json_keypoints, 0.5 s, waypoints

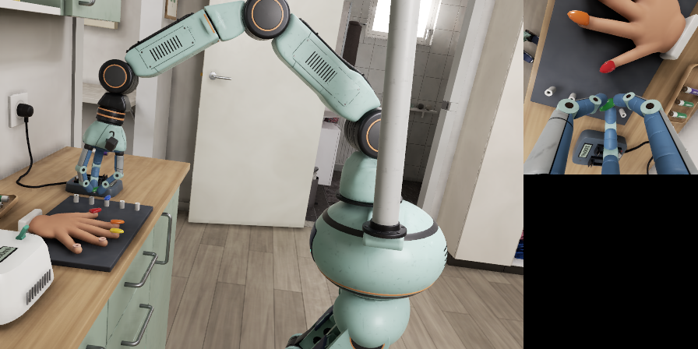R 545 301 68, 7 19 -98, 97 21 11, 12, tips 0 -14 146, 11 7 146, -12 7 147. Camera -67 1116 431, 26 -92 -28, -94 -30 14
{"arm": {"points": [535.9, 277.9, 184.9, 529.2, 297.9, 65.7, 560.0, 304.6, 69.4], "thumb": [0.0, -14.4, 146.4], "index": [11.3, 6.6, 145.8], "middle": [-12.3, 6.9, 146.6]}}

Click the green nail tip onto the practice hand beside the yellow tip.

{"arm": {"points": [439.4, 363.3, 186.3, 455.0, 382.8, 68.5, 472.6, 373.5, 71.0], "thumb": [0.0, -8.4, 143.6], "index": [7.0, 4.0, 144.1], "middle": [-5.2, 1.3, 142.8]}}
